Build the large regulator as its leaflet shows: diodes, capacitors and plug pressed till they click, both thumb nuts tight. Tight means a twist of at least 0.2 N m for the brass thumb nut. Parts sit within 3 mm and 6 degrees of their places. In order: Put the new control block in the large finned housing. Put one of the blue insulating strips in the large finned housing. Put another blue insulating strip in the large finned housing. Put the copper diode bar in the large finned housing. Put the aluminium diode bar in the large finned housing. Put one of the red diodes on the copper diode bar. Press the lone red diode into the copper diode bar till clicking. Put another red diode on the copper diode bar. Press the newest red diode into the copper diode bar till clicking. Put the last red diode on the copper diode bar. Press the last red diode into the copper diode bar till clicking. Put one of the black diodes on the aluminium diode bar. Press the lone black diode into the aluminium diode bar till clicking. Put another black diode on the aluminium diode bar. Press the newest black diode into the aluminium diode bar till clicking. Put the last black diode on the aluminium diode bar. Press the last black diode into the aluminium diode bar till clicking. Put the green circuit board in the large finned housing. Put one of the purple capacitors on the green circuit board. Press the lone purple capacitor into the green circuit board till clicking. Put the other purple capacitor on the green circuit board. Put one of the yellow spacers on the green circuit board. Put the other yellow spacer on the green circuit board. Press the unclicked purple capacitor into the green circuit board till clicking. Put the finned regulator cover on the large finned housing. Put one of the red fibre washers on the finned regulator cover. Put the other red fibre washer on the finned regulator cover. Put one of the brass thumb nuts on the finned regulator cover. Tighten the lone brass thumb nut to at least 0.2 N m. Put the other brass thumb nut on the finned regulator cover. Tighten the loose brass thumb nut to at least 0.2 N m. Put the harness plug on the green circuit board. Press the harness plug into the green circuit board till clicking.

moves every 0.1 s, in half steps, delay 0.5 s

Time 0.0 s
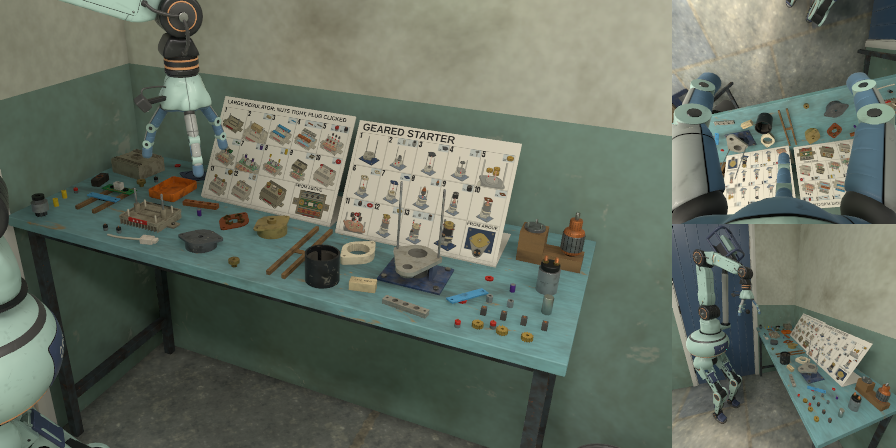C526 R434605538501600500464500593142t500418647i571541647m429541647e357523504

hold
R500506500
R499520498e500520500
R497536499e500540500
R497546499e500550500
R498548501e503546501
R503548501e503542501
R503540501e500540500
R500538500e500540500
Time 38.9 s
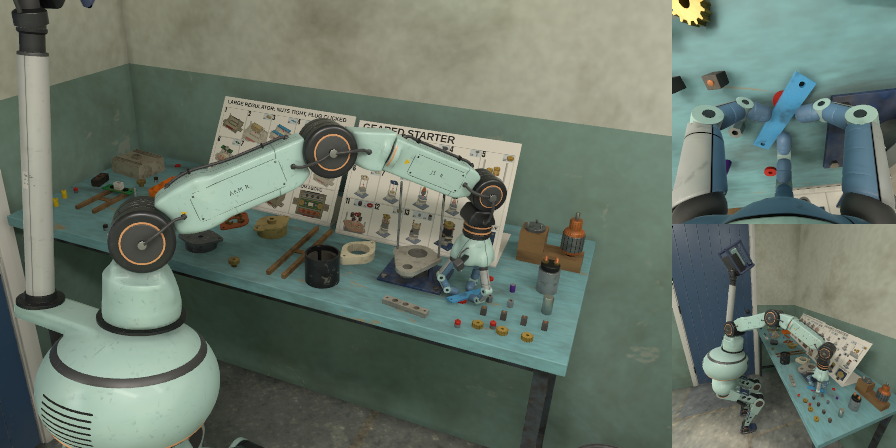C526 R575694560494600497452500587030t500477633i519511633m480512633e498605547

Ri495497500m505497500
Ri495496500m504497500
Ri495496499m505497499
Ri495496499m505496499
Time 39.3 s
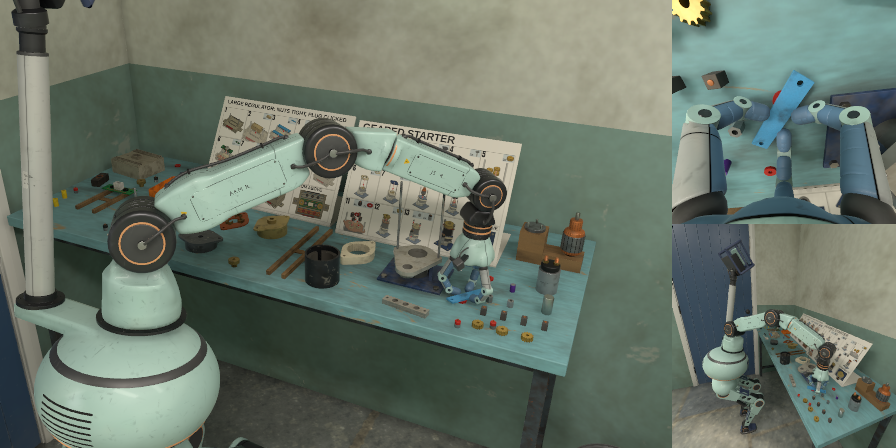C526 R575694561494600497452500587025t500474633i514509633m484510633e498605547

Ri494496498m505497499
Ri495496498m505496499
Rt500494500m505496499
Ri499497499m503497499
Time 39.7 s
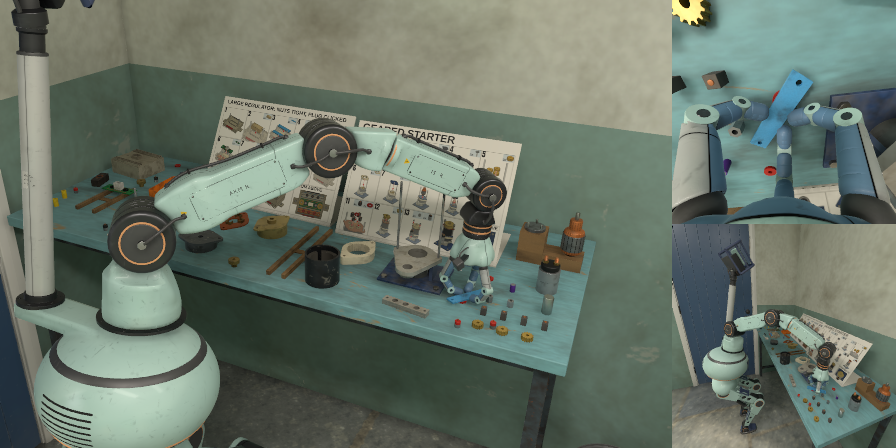C526 R575694561494600497452500587019t500473633i510507634m488507633e498605547

Rt500498500i497496497m503498497
Rt500503499i495497495m504498495
Rm504498496
Ri495498496
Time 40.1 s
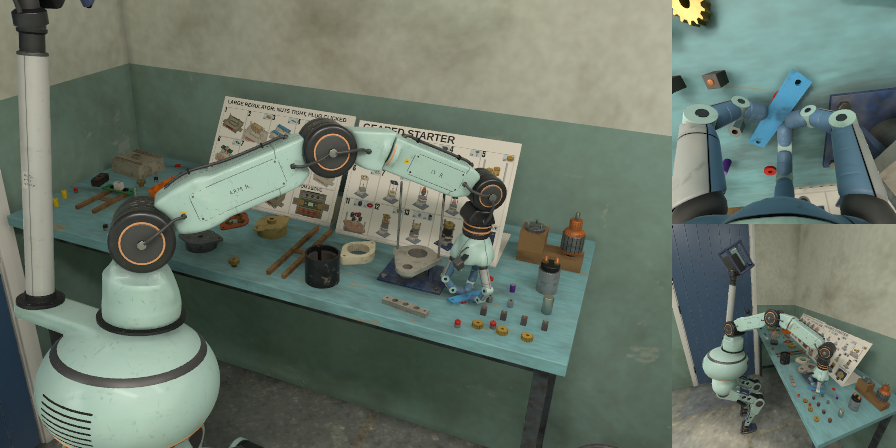C526 R575693561494600497452500587015t500472634i506506634m492506634e498605547

Ri495498497
hold
hold
R500490500
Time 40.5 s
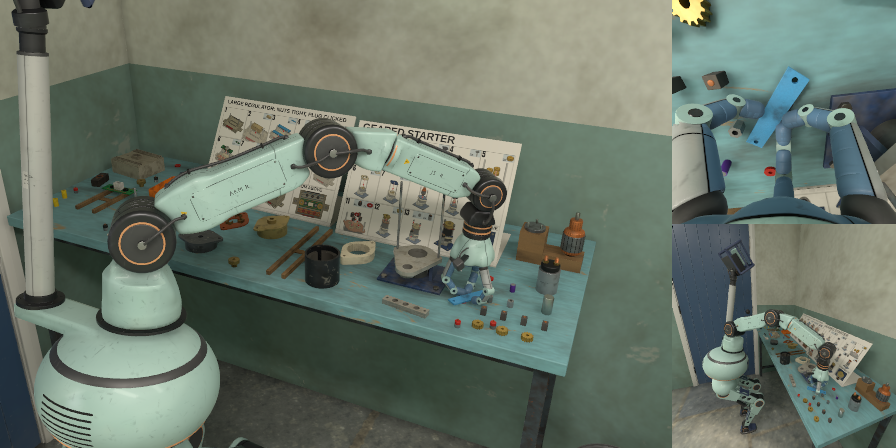C526 R575694560494600497452500587015t500468634i506503633m493503632e498605547

R500480500
R500466500
R494456499
R473448491499502503500
R444444483498506504500
R414446484489516498500
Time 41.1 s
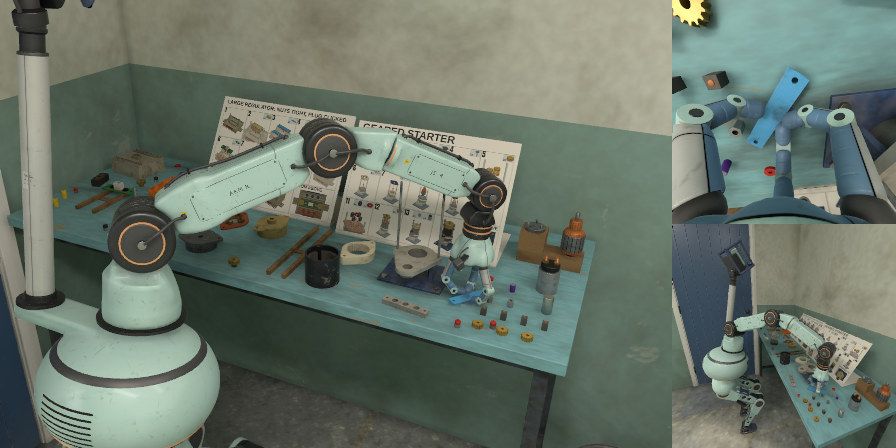C526 R575693560494600497452500587013t500469633i506502632m493503631e497605547

R394450490479528490500
R384454501474536486500
R384458512473536484500
R390470528481528489500
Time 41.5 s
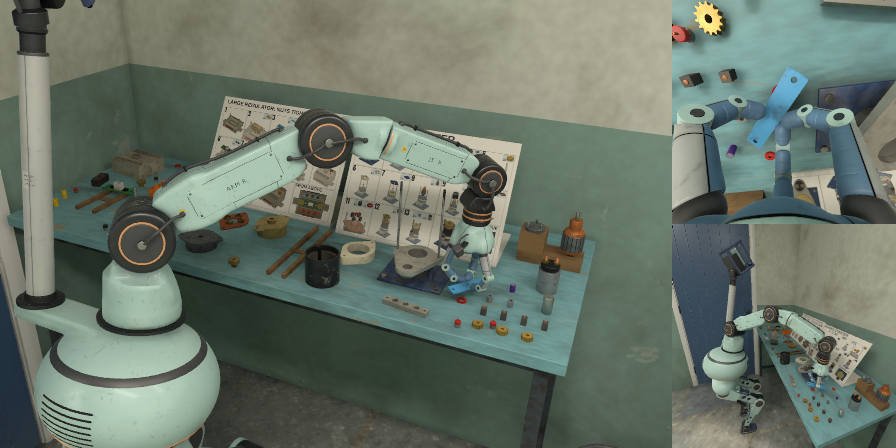C526 R573684560494600497452500588013t500470633i505502632m493502631e495598547

R392480546491518494500
R394492561497512499500
R398498570501510502500
R400500574502508503500
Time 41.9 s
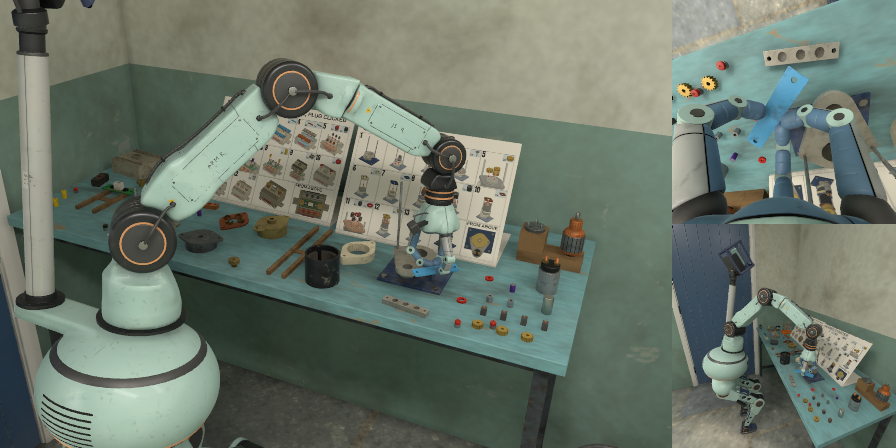C526 R552674557499599486470513594013t500470633i505502632m493502631e476574549

R400500574502508503500
R399502576504508502500
R398502578503508501500
R398502575501508502500
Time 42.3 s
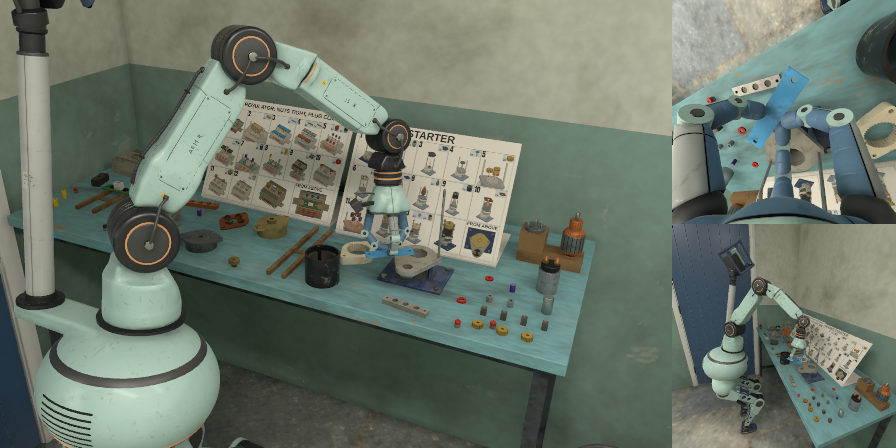C526 R528669565503597477486523596013t500470633i505502632m493502631e458562553

R399502576502508503500
R399500576504510502500
R397500576504510502500
R398502575504508502500
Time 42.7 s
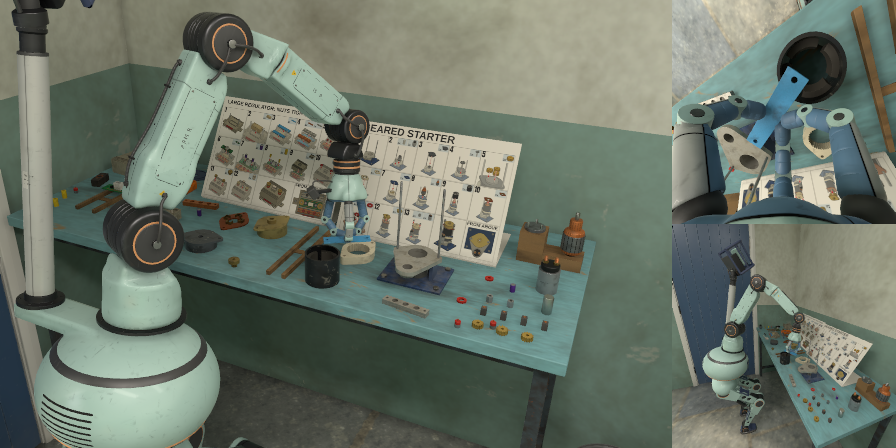C526 R506669581501598479492521597013t500470633i505502632m493502631e447558555

R399502576504508502500
R398502578504508502500
R396502579504508502500
R396502579504508502500
